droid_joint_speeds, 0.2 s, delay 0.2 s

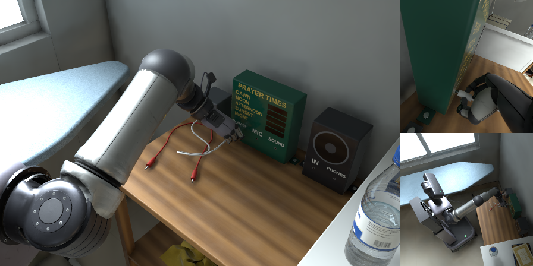R joints 118 11 19 76 102 71 -5, 589 -270 800, 44 -24 -87, -48 -88 0, 1, tips 13 30 90, 15 49 92, 5 37 53, -8 37 47. Torso joints 645. Base. Camera -206 -471 1473, 73 28 -63, 34 -94 -1

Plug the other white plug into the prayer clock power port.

[0.00, 0.00, 0.00, 0.00, 0.00, 0.00, 0.00, 1.00, 0.007, 0.047, -0.035, 0.008, -0.036, -0.033, 0.000, 0.000, 0.000, 0.000, -0.005, 0.005, 0.000, 0.000, 0.000, 0.00]
